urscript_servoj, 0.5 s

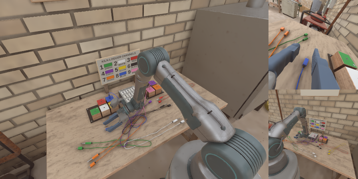R joints -1 63 103 93 67 8, 572 234 58, 12 92 -37, 99 -9 12, 42. Torso joints 283. Base. Camera 45 324 760, 66 -40 -64, -54 -84 -3
servoj([-0.0110, 1.1006, 1.7982, 1.6164, 1.1656, 0.1324])
rq_move(137)
set_torso([0.283])
set_base([0.000, 0.000, 0.0000])

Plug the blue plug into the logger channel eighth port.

servoj([-0.0157, 1.1316, 1.8577, 1.7812, 1.1521, 0.0332])
rq_move(191)
